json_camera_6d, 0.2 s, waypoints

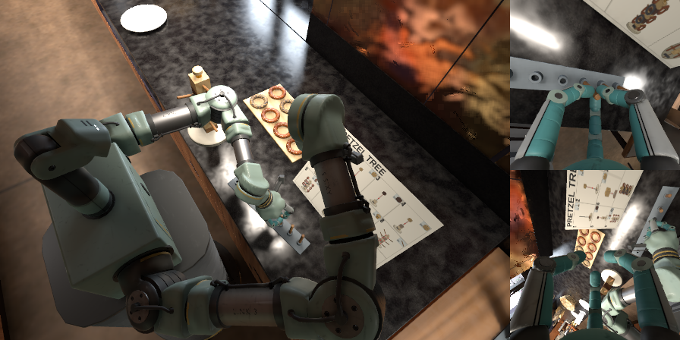R 154 -66 680, 23 6 97, -88 43 18, 33, tips 0 -25 146, 21 12 147, -21 13 147. L 89 157 945, 42 46 78, 91 -19 -37, 4, tips 0 11 145, 8 -4 144, -8 -4 144. Base. Camera 1888, 1 -50 -87
{"right": {"position": [0.154, -0.066, 0.680], "rotation": [0.411, 0.898, -0.156, -0.882, 0.435, 0.183], "gripper": 0.033, "thumb": [0.000, -0.025, 0.146], "index": [0.021, 0.012, 0.147], "middle": [-0.021, 0.013, 0.147]}, "left": {"position": [0.089, 0.157, 0.945], "rotation": [0.022, -0.866, 0.499, 0.909, -0.190, -0.370], "gripper": 0.004, "thumb": [0.000, 0.011, 0.145], "index": [0.008, -0.004, 0.144], "middle": [-0.008, -0.004, 0.144]}, "base": [0.000, 0.000, 0.000]}

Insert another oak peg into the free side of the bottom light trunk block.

{"right": {"position": [0.154, -0.066, 0.680], "rotation": [0.411, 0.898, -0.157, -0.881, 0.435, 0.183], "gripper": 0.033, "thumb": [0.000, -0.025, 0.146], "index": [0.021, 0.012, 0.147], "middle": [-0.022, 0.012, 0.146]}, "left": {"position": [0.089, 0.152, 0.937], "rotation": [0.021, -0.866, 0.499, 0.908, -0.192, -0.372], "gripper": 0.018, "thumb": [0.000, -0.011, 0.131], "index": [-0.017, 0.010, 0.124], "middle": [0.018, 0.010, 0.124]}, "base": [0.000, 0.000, 0.000]}
